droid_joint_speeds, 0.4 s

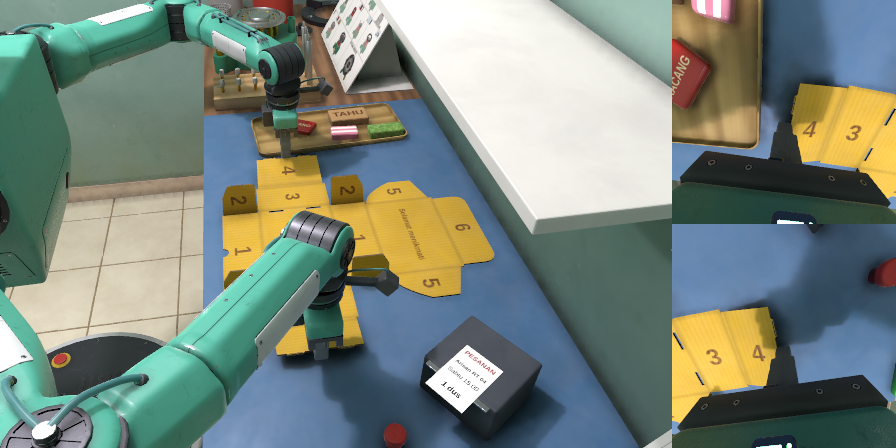R joints 103 59 -108 113 -88 82 -125, 529 -307 36, 0 -2 -100, -3 -100 2, 0. L joints 85 49 -86 110 87 -92 59, 548 229 36, -1 2 -100, -4 -100 -2, 0. Torso joints 500. Base. Camera 448 -800 706, 16 74 -65, 98 -20 1

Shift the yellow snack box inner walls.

[0.20, -0.17, 0.08, 0.00, 0.22, 0.15, 0.15, 1.00, 0.20, -0.19, 0.08, -0.04, 0.20, -0.17, 0.16, 1.00, -0.002, 0.000, 0.000, 0.000]
